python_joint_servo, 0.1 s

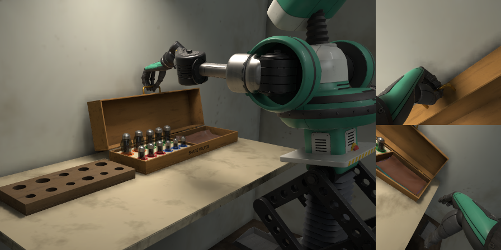R joints -1 64 28 128 66 -83 19, 435 -358 980, 1 0 -100, 99 10 1, 96, tips 15 -12 123, 21 103 125, 4 106 125, -13 107 121, -28 102 104. L joints 97 6 -77 50 40 -65 54, 757 22 1027, 27 3 -96, -96 -9 -27, 0, tips 15 -42 124, 21 -51 124, 4 -49 123, -13 -50 122, -28 -55 109. Torso joints 225. Base. Camera -437 1054 1209, 67 -71 -21, -72 -69 2
right.servo_j([-0.017, 1.117, 0.481, 2.242, 1.144, -1.454, 0.325])
right.gripper.move(0.096)
right.move_thumb(0.015, -0.012, 0.123)
right.move_index(0.021, 0.103, 0.125)
right.move_middle(0.004, 0.106, 0.125)
right.move_ring(-0.013, 0.107, 0.121)
right.move_little(-0.028, 0.102, 0.104)
left.servo_j([1.696, 0.102, -1.346, 0.866, 0.691, -1.130, 0.950])
left.gripper.move(0.000)
left.move_thumb(0.015, -0.042, 0.124)
left.move_index(0.021, -0.051, 0.124)
left.move_middle(0.004, -0.049, 0.123)
left.move_ring(-0.013, -0.050, 0.122)
left.move_little(-0.028, -0.055, 0.109)
torso.move(0.225)
base.move(0.000, 0.000, 0.000)

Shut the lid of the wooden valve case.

right.servo_j([-0.017, 1.117, 0.479, 2.242, 1.144, -1.453, 0.325])
right.move_index(0.021, 0.106, 0.124)
right.move_middle(0.004, 0.107, 0.125)
right.move_ring(-0.012, 0.107, 0.121)
right.move_little(-0.028, 0.104, 0.102)
left.servo_j([1.693, 0.114, -1.347, 0.887, 0.683, -1.130, 0.963])
left.move_thumb(0.017, -0.063, 0.115)
left.move_index(0.020, -0.045, 0.121)
left.move_middle(0.004, -0.047, 0.122)
left.move_ring(-0.012, -0.047, 0.121)
left.move_little(-0.027, -0.053, 0.108)
